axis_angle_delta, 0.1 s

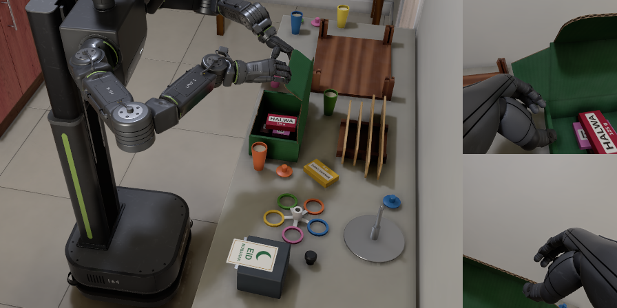R 572 -104 290, 54 50 -68, 81 -8 58, 32, tips 12 17 104, 18 61 105, 4 62 105, -10 63 102, -23 63 91. L 572 111 152, 10 -60 -80, -99 -16 0, 33, tips 12 -16 104, 18 -62 106, 3 -61 105, -11 -61 102, -23 -63 92. Base. Camera 664 -1465 1257, -12 72 -68, 99 16 0

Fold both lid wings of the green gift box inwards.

right position: 1.6 -4.9 -0.2; rotation: 0.46 0.88 -0.08 12.6; gripper: 3.3; thumb: 0.0 0.0 0.0; index: 0.0 0.0 0.0; middle: 0.0 0.0 0.0; ring: 0.0 0.0 0.0
left position: 1.7 4.1 2.7; rotation: -0.97 -0.14 -0.20 2.5; gripper: 3.3; thumb: 0.0 0.0 0.0; index: 0.0 0.0 0.0; middle: 0.0 -0.1 0.0; ring: 0.0 -0.1 0.0; little: 0.1 -0.1 -0.1
base: 0.0 0.0 0.0
